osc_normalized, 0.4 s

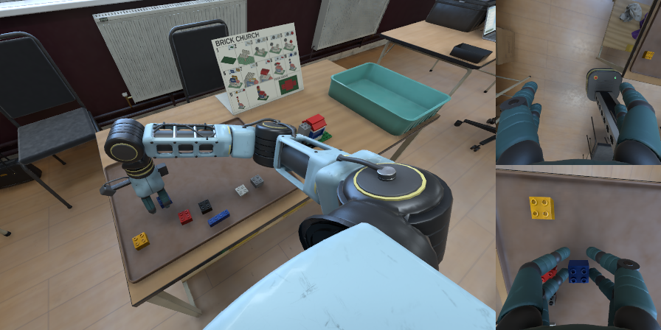R 488 -68 60, 1 8 -100, 99 -13 0, 22, tips 19 -19 131, 19 19 131, -19 22 132, -19 -22 132. L 397 340 314, 0 0 -100, 0 -100 0, 112, tips 19 66 131, 19 -66 131, -19 -66 131, -19 66 131. Head -44 50. Camera 109 -52 557, 46 -45 -77, -70 -72 0

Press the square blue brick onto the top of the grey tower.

[-0.004, -0.023, 0.016, 0.000, 0.000, 0.000, 0.61, 0.000, 0.000, 0.000, 0.000, 0.000, 0.000, 0.000, -0.023, -0.008, 0.000, 0.016, -0.008, 0.000, 0.000, 0.000, 0.000, 0.000, 0.000, -1.00, 0.000, 0.000, 0.000, 0.000, 0.000, 0.000, 0.000, 0.000, 0.000, 0.000, 0.000, 0.000, 0.000, 0.000]
